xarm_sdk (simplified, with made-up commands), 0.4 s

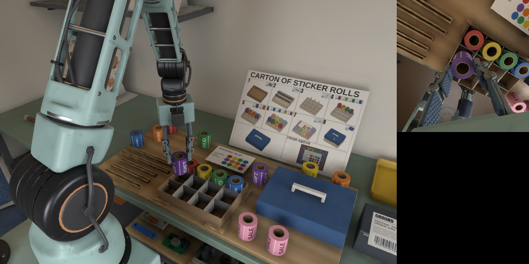R 429 119 146, 0 1 -100, 73 -69 0, 47. Base. Camera -111 -341 664, 69 49 -53, 57 -82 -3
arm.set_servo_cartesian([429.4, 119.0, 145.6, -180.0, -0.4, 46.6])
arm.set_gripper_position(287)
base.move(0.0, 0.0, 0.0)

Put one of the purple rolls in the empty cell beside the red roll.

arm.set_servo_cartesian([430.9, 119.0, 118.6, -180.0, -0.5, 46.5])
arm.set_gripper_position(217)
base.move(0.0, -0.2, 0.0)
